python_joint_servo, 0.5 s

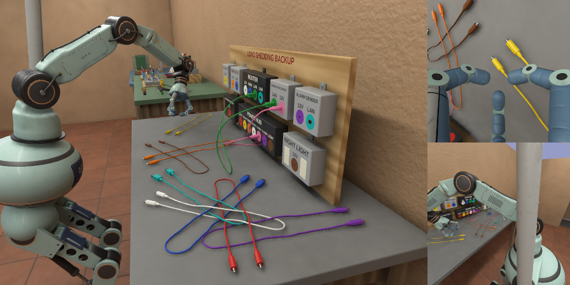R joints -30 48 69 -25 89 -19, 447 177 77, -27 -56 -78, 43 65 -62, 27, tips 0 -21 133, 19 10 132, -19 10 132. Torso joints 223. Base. Camera 302 -1107 424, 22 91 -35, 97 -25 -4
arm.servo_j([-0.530, 0.834, 1.206, -0.428, 1.559, -0.327])
arm.gripper.move(0.027)
arm.move_thumb(0.000, -0.021, 0.133)
arm.move_index(0.019, 0.010, 0.132)
arm.move_middle(-0.019, 0.010, 0.132)
torso.move(0.223)
base.move(0.000, 0.000, 0.000)

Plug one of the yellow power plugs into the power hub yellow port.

arm.servo_j([-0.508, 0.937, 1.125, -0.315, 1.629, -0.248])
arm.move_middle(-0.019, 0.010, 0.133)
